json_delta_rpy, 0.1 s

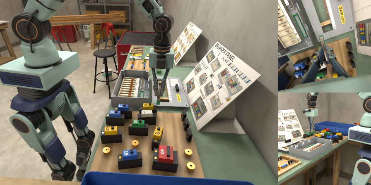R 540 46 109, 1 0 -100, 100 8 1, 11. Base. Camera 580 -583 486, -17 83 -53, 98 21 1

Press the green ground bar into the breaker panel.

{"arm": {"position": {"x": -17.2, "y": 17.8, "z": 5.3}, "rotation": {"roll": 0.1, "pitch": -0.1, "yaw": 0.7}, "grip": 0.00}}
